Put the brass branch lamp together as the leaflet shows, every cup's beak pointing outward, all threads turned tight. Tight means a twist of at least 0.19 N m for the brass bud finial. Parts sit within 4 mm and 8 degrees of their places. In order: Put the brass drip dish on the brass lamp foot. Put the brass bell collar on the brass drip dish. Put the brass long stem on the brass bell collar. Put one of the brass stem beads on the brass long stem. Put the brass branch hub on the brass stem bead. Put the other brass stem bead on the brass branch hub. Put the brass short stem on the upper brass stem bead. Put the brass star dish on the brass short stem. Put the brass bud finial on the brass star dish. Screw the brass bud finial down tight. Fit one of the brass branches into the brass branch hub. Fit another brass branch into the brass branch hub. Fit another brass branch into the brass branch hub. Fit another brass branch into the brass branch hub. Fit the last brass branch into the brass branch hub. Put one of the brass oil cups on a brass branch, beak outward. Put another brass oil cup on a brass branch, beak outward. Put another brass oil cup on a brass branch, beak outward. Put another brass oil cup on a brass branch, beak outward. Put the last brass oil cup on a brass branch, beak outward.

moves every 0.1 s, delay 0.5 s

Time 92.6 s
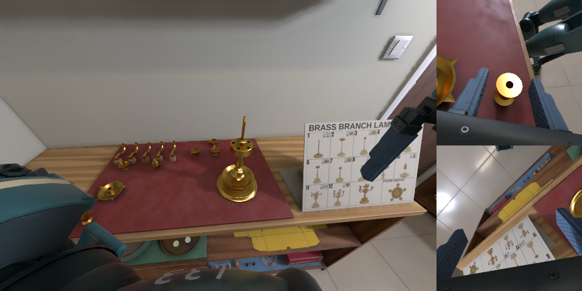C537 R564538278501600500410500543110e614496224 L395610308579559482477500403051e372540254 E526537

L500500500500500500460
L500500500500500500460
hold
hold
hold
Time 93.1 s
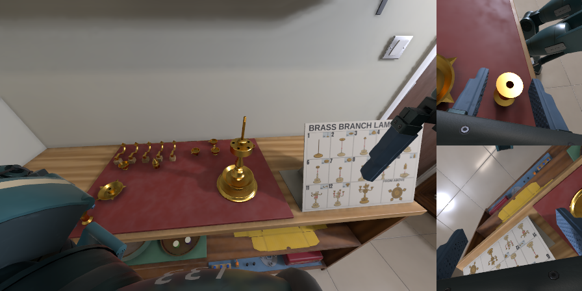C537 R564538278501600500410500543110e614496224 L395610308579559482477500403049e372540254 E526537

hold
L500492500
L501482501
L509476502
L520473503e501495489
L530470505e501496489
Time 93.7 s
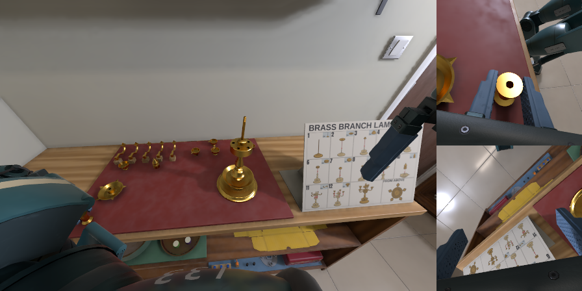C537 R564538278501600500410500543110e614496224 L395610308579559482477500403029e372540254 E526537

L537468506
L541469507
L543470507
L543471507
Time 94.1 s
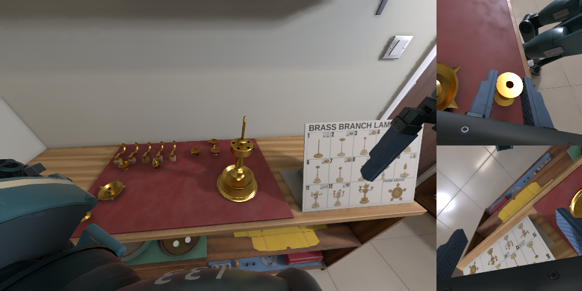C537 R564538278501600500410500543110e614496224 L397603308579559482477500403029e372538252 E526537

L543472508
L544473508
L545473508e499502514
L544473507e499504517
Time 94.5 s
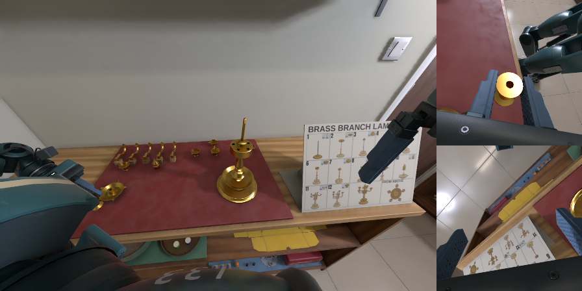C537 R564539278501600500410500544110e614496224 L412591311578559482477500403029e372537248 E526537

L544473507
L544473508
L544474508
L544474508500499500500
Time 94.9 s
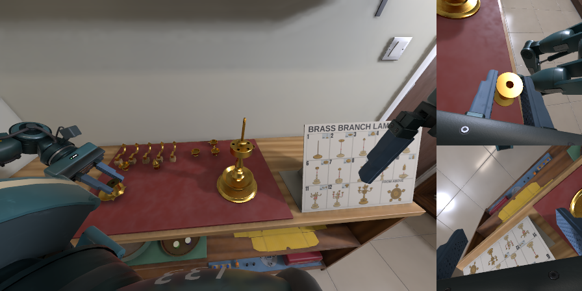C537 R564539278501600500410500543110e614497224 L434577314579559482477500403029e372535252 E526537

L544474508
L544475508
L544474508
L544474508
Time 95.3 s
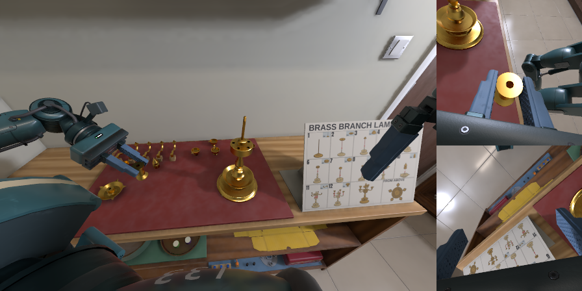C537 R564537278501600500410500543110e614496224 L452566317579559482477500403029e372535261 E526537

L545474508
L545475508
Re500500500 L545475508e535500550
L544475508
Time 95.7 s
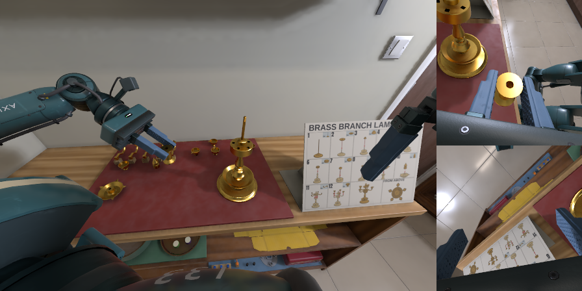C537 R564538278501600500410500543110e614496224 L474553321579559482478500403029e376537284 E526537

L542476508501500500500
L534481506
L524486504
L512492502
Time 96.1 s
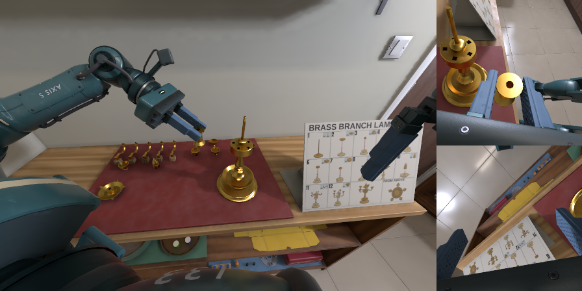C537 R564538278501600500410500543110e614496224 L494542324579558482478500403029e390539308 E526537

hold
L500500500
L500500500
hold
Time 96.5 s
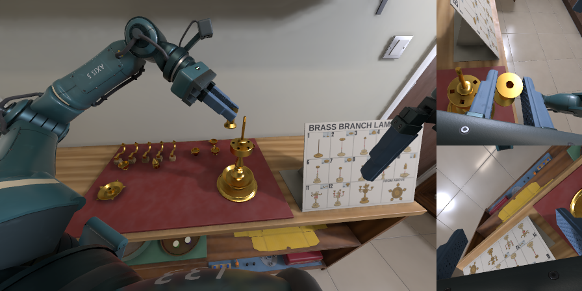C537 R564538278501600500410500543110e614496224 L511532327579559482477500403029e404536321 E526537

hold
hold
hold
hold
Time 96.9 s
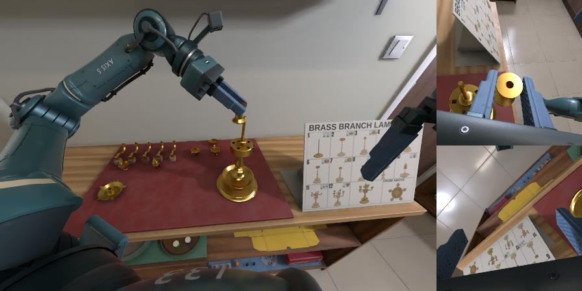C537 R564538278501600500410500543110e614496224 L513531327579559482478500403029e405536322 E526537

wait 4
L503500508
L506501516
L509502521
L509502522
L509503521
L508504520
L506504515
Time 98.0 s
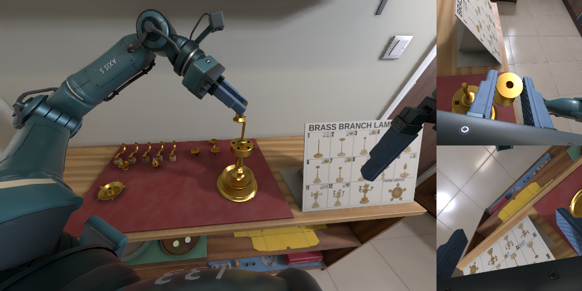C537 R564538278501600500410500543110e614496224 L514531330579558482478500403029e406536323 E526537

L504504510
L502504505
L501504501
L500504500
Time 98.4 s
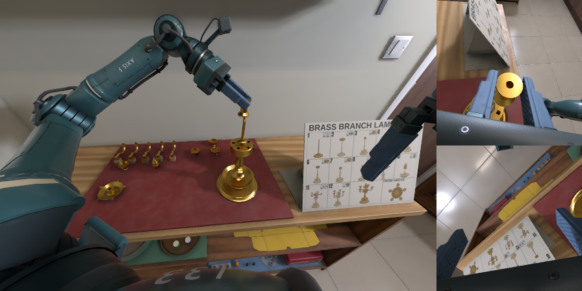C537 R564538278501600500410500543110e614496224 L518533340579558482477500403029e413537327 E526537

L499504500
L500504500
L500504499
hold
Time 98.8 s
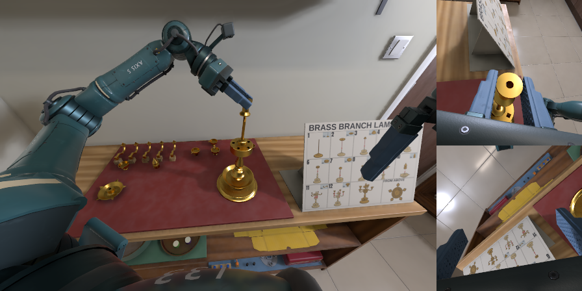C537 R564538278501600500410500543110e614496224 L519534343579558482478500403029e414538327 E526537

hold
hold
L501504500
L502508499
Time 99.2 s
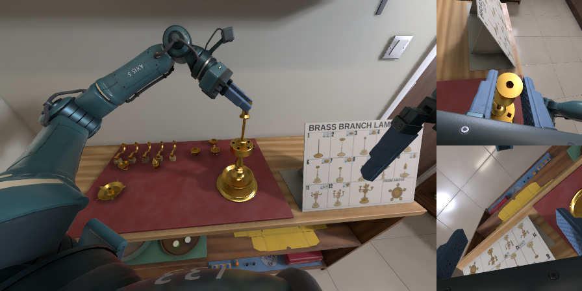C537 R564538278501600500410500543110e614496224 L519537342579558482478500403029e413539327 E526537

L501509499
L499506500
L497503500
L496501501
L498501500
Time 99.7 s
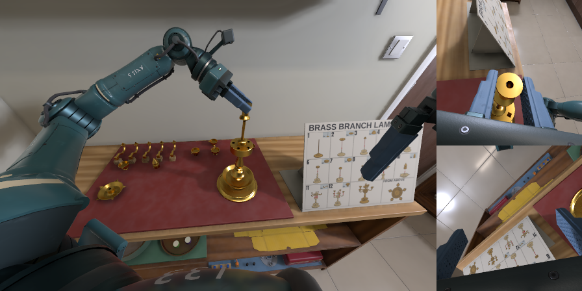C537 R564538278501600500410500543110e614496224 L520537342579558482478500403029e413539327 E526537

L501501499
hold
hold
hold
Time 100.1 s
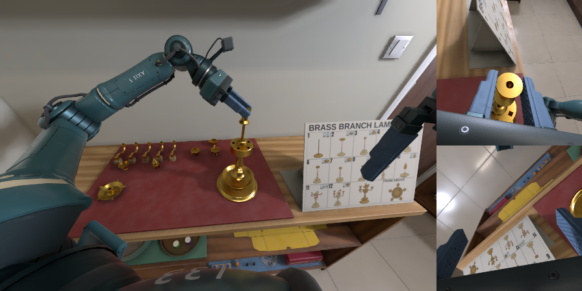C537 R564538278501600500410500543110e614496224 L519540342579558482478500402029e412540326 E526537

L500511499e496501498
L500522499
L500528500
L499528500
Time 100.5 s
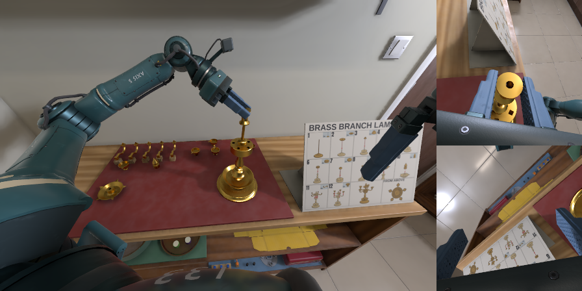C537 R564538278501600500410500543110e614496224 L519541342579559482478500402029e412540326 E526537

L499521499
L499513499
hold
hold
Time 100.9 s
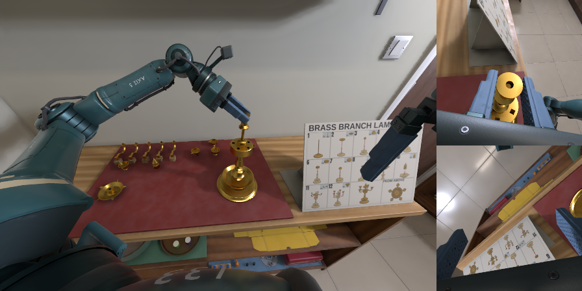C537 R564538278501600500410500543110e614496224 L519547343579558482478501402029e410543325 E526537

L499502500500500501517
hold
hold
hold
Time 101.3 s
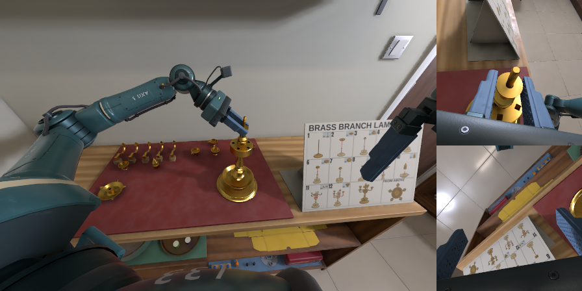C537 R564538278501600500410500543110e614496224 L519555343579558483478501402029e409545324 E526537

hold
hold
L494495501
L487491503
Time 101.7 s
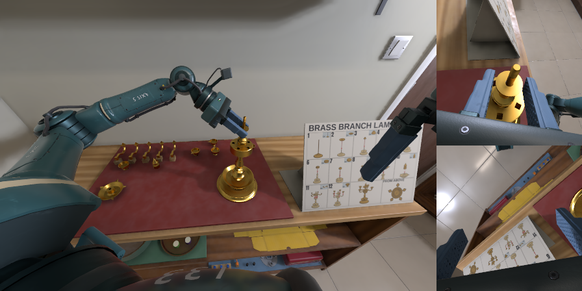C537 R564538278501600500410500543110e614496224 L519555343579559482478500402045e409545324 E526537

L483489504
L482489504
L481491503500500501500
L479496502500501503494
L471505500500501504500
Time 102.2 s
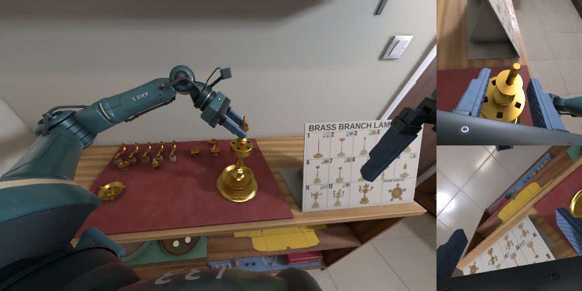C537 R564538278501600500410500543110e614496224 L518555343579559483478500402046e408545324 E526537

L461513498501501504500
L454518496501502503500
L452520496501502503500
L452522496500501503500
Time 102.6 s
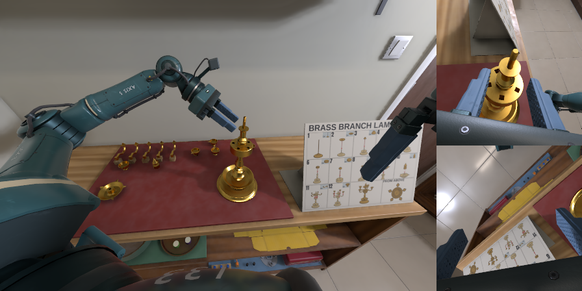C537 R564538278501600500410500543110e614496224 L509550344578560483478500402045e403543320 E526537

L452522495500501503500
L452522495500501503500
L452523495501501504500
L452523495501501504500
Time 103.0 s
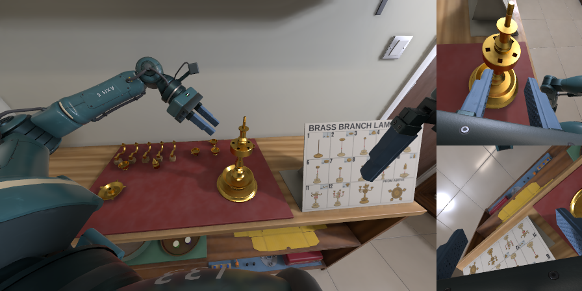C537 R564538278501600500410500543110e614496224 L491556344575564482476501403040e390543309 E526537

L452523495500501504500e486492470
L452523495500501504500e490494474
L452523495501501504500
L452524495501501504500
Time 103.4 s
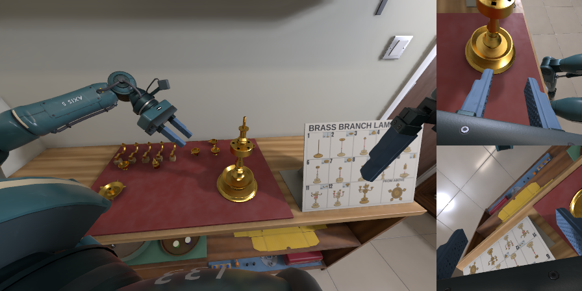C537 R564538278501600500410500543110e614496224 L472564342572567482475500403040e382540297 E526537

L452523495501501504500
L452523495501501504500
L452524495501501504500
L452524495501501504500
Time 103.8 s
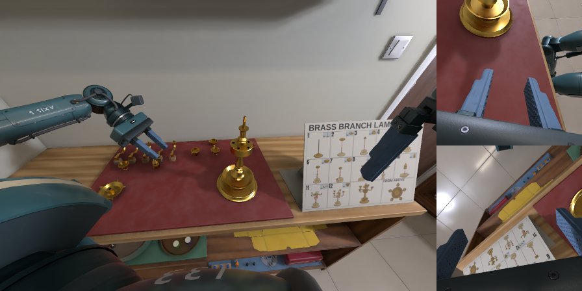C537 R564538278501600500410500543110e614496224 L448576339567572482474500404040e375535281 E526537

L452523495501501504500
L453522496501501504500
L455522496501501504500
L463518496501501503500
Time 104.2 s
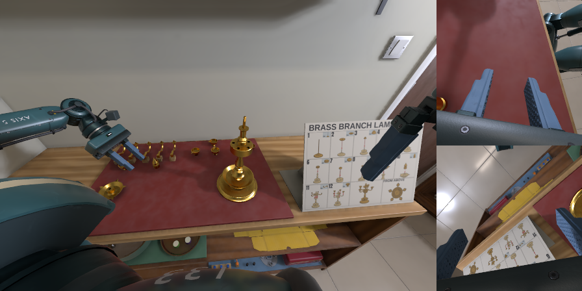C537 R564538278501600500410500543110e614496224 L429585337564575482472500404040e374532275 E526537

L473513497500500503500
L486507499500500502500
hold
hold
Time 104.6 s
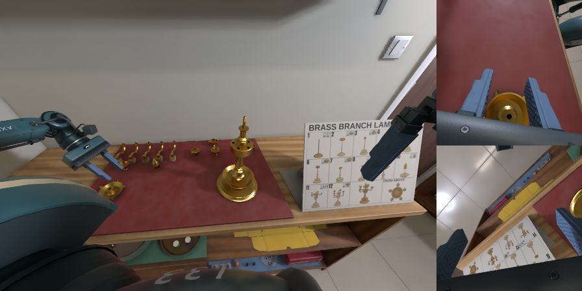C537 R564538278501600500410500543110e614496224 L406596335559579482471500404040e373531272 E526537

hold
hold
L503509500500499500500
L506519500500498500500e500505504
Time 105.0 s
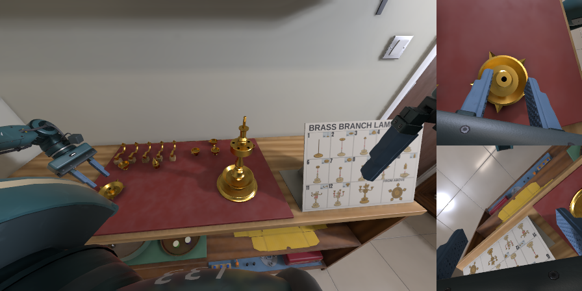C537 R564538278501600500410500543110e614496224 L396601334557581483470500404040e374531273 E526537

L507523500e500507504
L506521500500499500500
L504518499
L503514499
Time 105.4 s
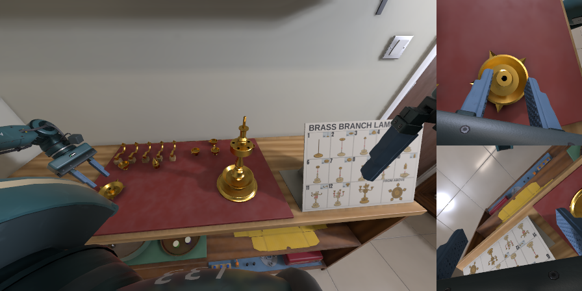C537 R564538278501600500410500543110e614496224 L396601334556581483471500404040e374531273 E526537

L502507499
hold
hold
hold
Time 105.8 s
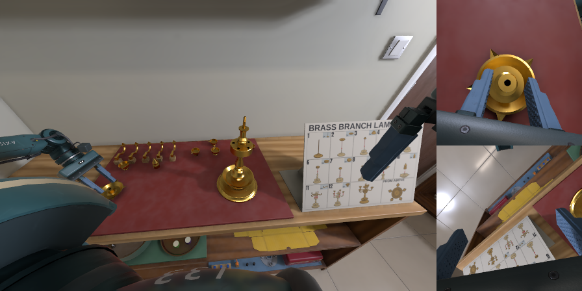C537 R564538278501600500410500543110e614496224 L399611334557581484472500404040e374533275 E526537

L500500500500500500460
hold
hold
hold
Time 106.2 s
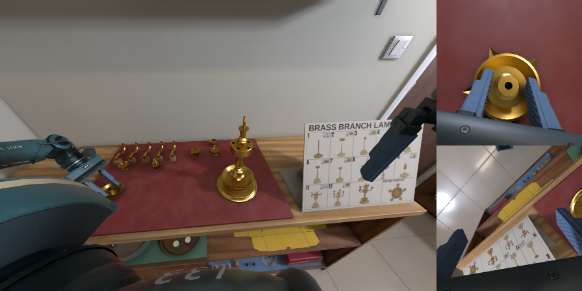C537 R564538278501600500410500543110e614496224 L400614334557581484472500404040e374534276 E526537

hold
hold
hold
hold
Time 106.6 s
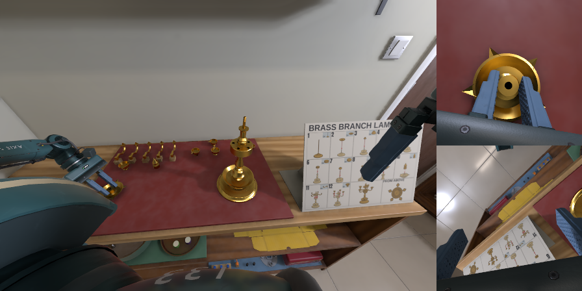C537 R564538278501600500410500543110e614496224 L400614334557581484473500404024e374534276 E526537

L500492500
L501483500
L510476499
L521473498
L531470496500499500500
L538468495
L541468495
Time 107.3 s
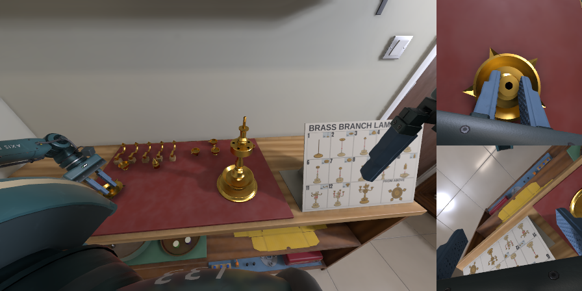C537 R564538278501600500410500543110e614496224 L400610334557581484473500404023e374533274 E526537

L542468495
L543469495e499502497
L543470495500499500500
L543470495
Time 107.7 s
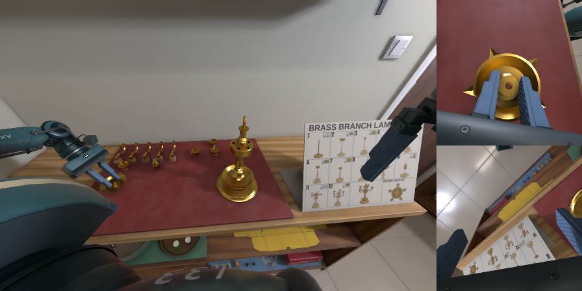C537 R564538278501600500410500543110e614496224 L410599332556581485473500404023e373530270 E526537

L543471495
L543471495
L543471495
L543470495
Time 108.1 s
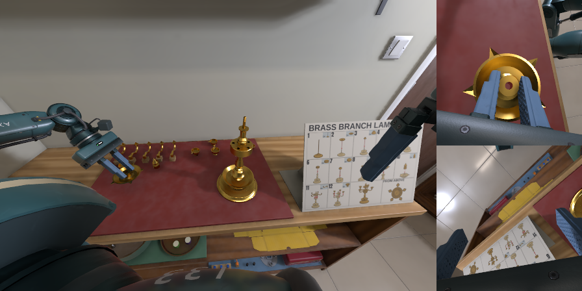C537 R564538278501600500410500543110e614496224 L429586330556581485474500404023e373529267 E526537

L543471495500499500500
L543471495
L543471496
L544471496500499499500
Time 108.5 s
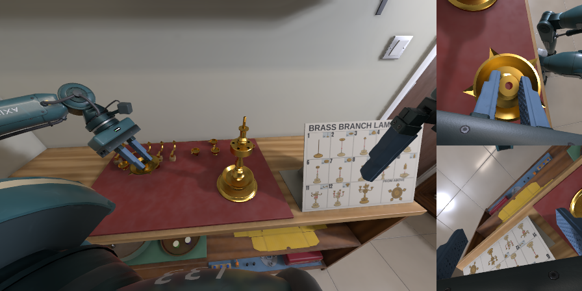C537 R564538278501600500410500543110e614496224 L450571328556582485474500403023e374531275 E526537

L544471495
L543471495500499499500e537508550
L543471496e541500546
L543471496500499499500e545494542
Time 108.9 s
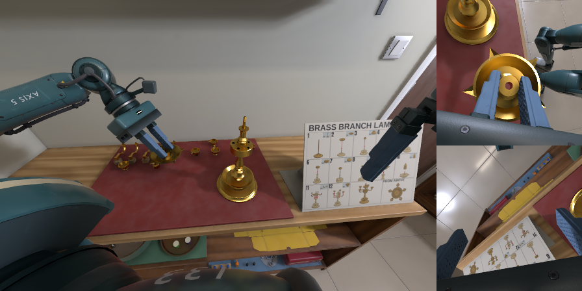C537 R564538278501600500410500543110e614496224 L467560325556582486475500403023e377535287 E526537

L542472495500498500500e546490535
L534477496e538488525
L524484497
L512491499
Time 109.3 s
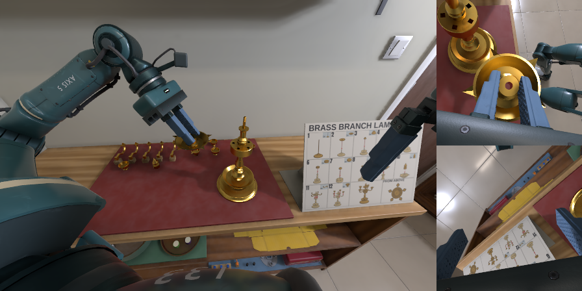C537 R564538278501600500410500543110e614496224 L489545323557581486476500403023e396541315 E526537

hold
hold
hold
hold
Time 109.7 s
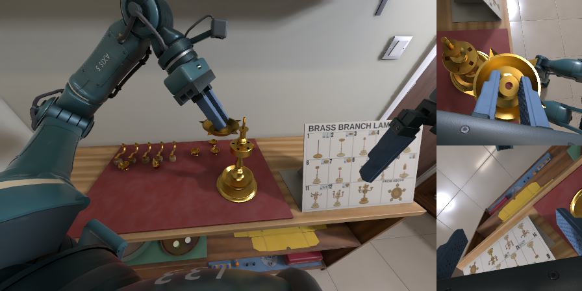C537 R564538278501600500410500543110e614496224 L503536321557581487478499402023e410538325 E526537

hold
hold
hold
hold
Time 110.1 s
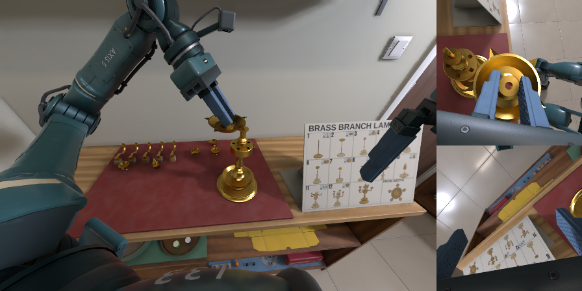C537 R564538278501600500410500543110e614496224 L505535321557581487478499402023e414537327 E526537

L506500508
L511500517501499499500
L515501523
L516501524500499500500
L516501524500499500500
L515501525
L514502522501499500500
L512503519500498500500
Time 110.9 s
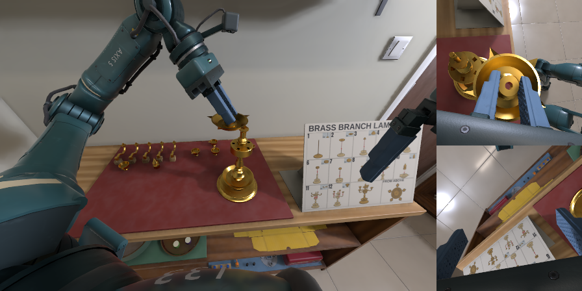C537 R564538278501600500410500543110e614496224 L508535326558581487479500402023e418537329 E526537

L509503514
L506503509
L503504504
L500504501
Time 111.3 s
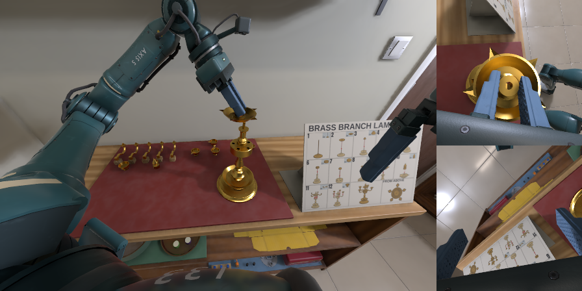C537 R564538278501600500410500543110e614496224 L514536336558581488479500402023e423537331 E526537

L499504500
L500504500
L500504499
L500503499
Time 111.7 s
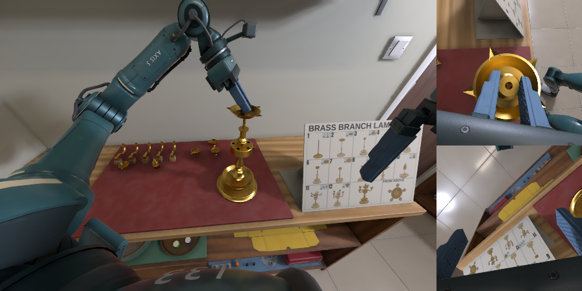C537 R564538278501600500410500543110e614496224 L519538342558581488481500402023e428538333 E526537

L500502500
hold
hold
hold
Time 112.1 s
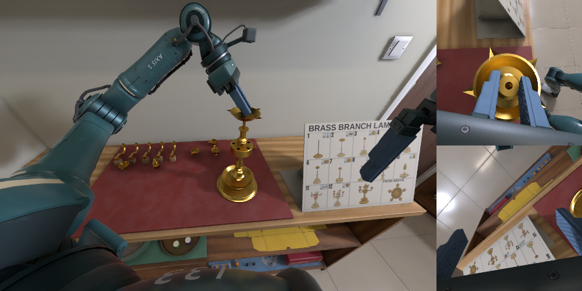C537 R564538278501600500410500543110e614496224 L519540343558581489481500402023e427539333 E526537

L501504500
L502508499
L501508499
L500505499
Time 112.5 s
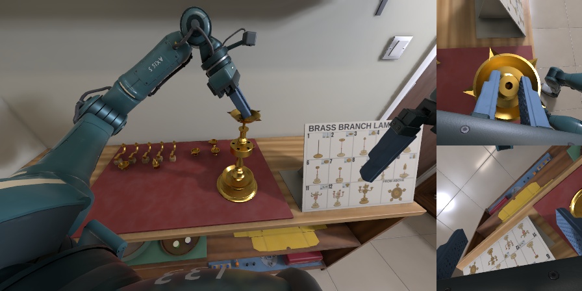C537 R564538278501600500410500543110e614496224 L519541342558581489481500402023e427539332 E526537

L498503500
L496501500
L498500500
L500500500
